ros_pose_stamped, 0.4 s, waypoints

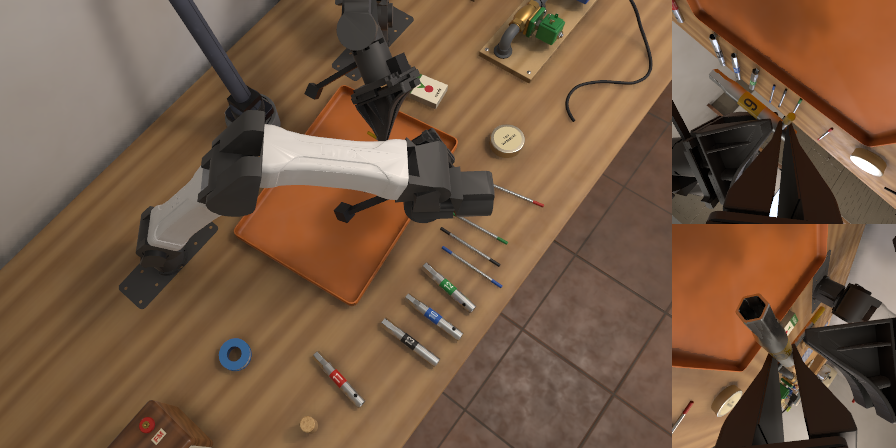R 293 62 100, -54 64 -54, -71 -1 70, 16. L 253 83 105, 73 -32 -60, -4 86 -51, 5. Camera 583 -318 947, -31 25 -92, 77 64 -9
right_pose: {position: {x: 0.2927, y: 0.0622, z: 0.0998}, orientation: {x: 0.525, y: -0.702, z: -0.480, w: 0.028}}
right_gripper: {position: 0.0157}
left_pose: {position: {x: 0.2534, y: 0.0833, z: 0.1048}, orientation: {x: -0.121, y: 0.887, z: -0.234, w: 0.379}}
left_gripper: {position: 0.0053}

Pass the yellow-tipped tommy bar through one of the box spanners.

right_gripper: {position: 0.0057}
left_pose: {position: {x: 0.2540, y: 0.0838, z: 0.1049}, orientation: {x: -0.122, y: 0.887, z: -0.233, w: 0.380}}
left_gripper: {position: 0.0223}
